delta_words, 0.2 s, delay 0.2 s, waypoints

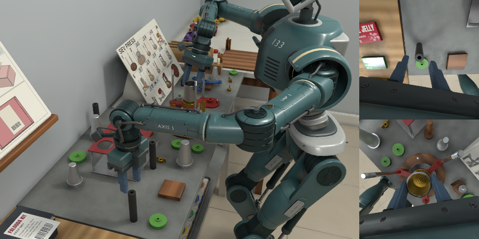R 46 648 1293, -25 94 -23, -68 0 73, 48. L -124 687 792, 0 100 0, 53 0 85, 44. Base. Camera 828, 0 53 85, 100 -1 0

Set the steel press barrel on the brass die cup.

R down 13 tipaway 0 close 9 L down 1 near 1 cw 1 B500500500
